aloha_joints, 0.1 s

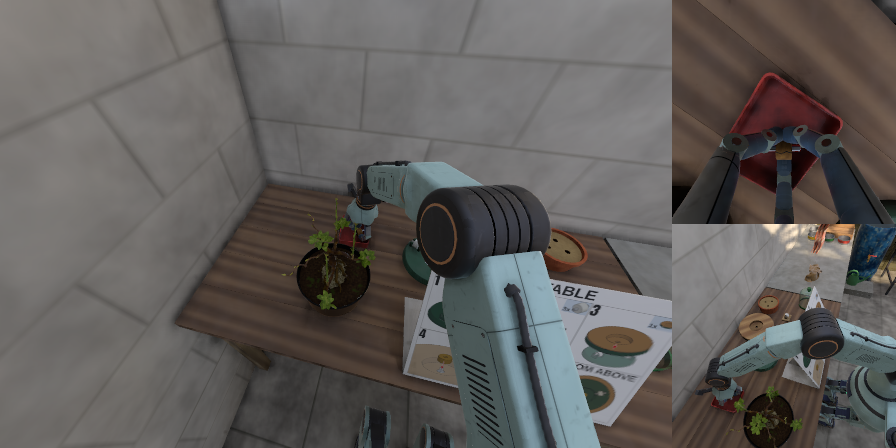R joints -25 44 71 -2 44 106, 575 299 29, 16 14 -98, 18 -98 -11, 16, tips 0 -8 146, 6 2 146, -29 17 146. Torso joints 198. Base. Camera 52 231 644, 64 17 -75, 26 -96 0
[-0.444, 0.763, 1.237, -0.032, 0.771, 1.854, 0.11, 0.000, -0.008, 0.146, 0.006, 0.002, 0.146, -0.029, 0.017, 0.146, 0.198, 0.000, 0.000, 0.000]

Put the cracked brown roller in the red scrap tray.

[-0.444, 0.769, 1.240, -0.032, 0.761, 1.854, 0.01, 0.000, -0.003, 0.143, -0.003, -0.002, 0.141, -0.020, 0.011, 0.144, 0.198, 0.000, 0.000, 0.000]
